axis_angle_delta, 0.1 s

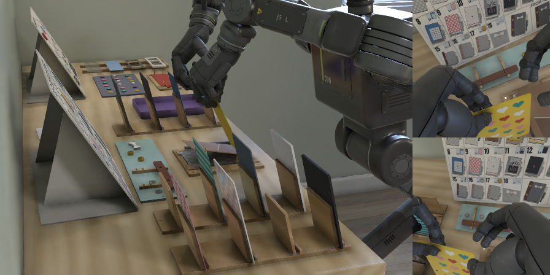R 464 37 208, -21 65 -72, 94 -5 -33, 23, tips 15 28 125, 23 67 125, 6 66 125, -10 40 66, -22 39 59. L 459 120 187, -29 -34 -90, -95 -2 31, 0, tips 15 -41 123, 23 -51 125, 6 -51 125, -10 -43 56, -22 -41 51. Base. Camera 825 1295 531, -27 -90 -33, -96 29 0

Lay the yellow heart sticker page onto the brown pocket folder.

right position: -0.6 1.6 -1.9; rotation: 0.60 0.52 -0.61 2.5; gripper: 1.4; thumb: 0.0 0.6 0.0; index: 0.0 -0.4 0.0; middle: 0.0 -0.5 0.0; ring: 0.0 0.0 0.0; little: 0.0 0.0 -0.1
left position: 0.0 0.0 0.0; thumb: 0.5 -3.5 -2.0; index: -0.5 1.9 -1.0; middle: -0.2 1.7 -1.0; ring: 0.0 0.0 0.0; little: 0.1 0.1 0.1
base: 0.0 0.0 0.0
